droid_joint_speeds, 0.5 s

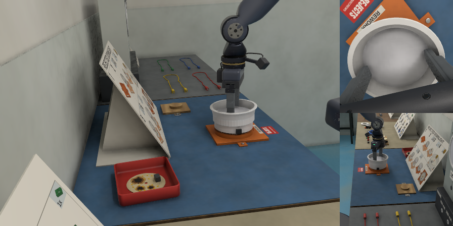R joints 31 37 99 0 44 -166, 408 -210 904, 0 0 -100, 70 71 0, 88. Torso joints 526. Base. Camera 961 537 1225, -40 -85 -34, -90 44 -5

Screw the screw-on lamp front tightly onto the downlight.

[0.00, -0.09, -0.02, 0.00, 0.11, 0.00, 0.18, 0.000, 0.000, 0.000, 0.000]
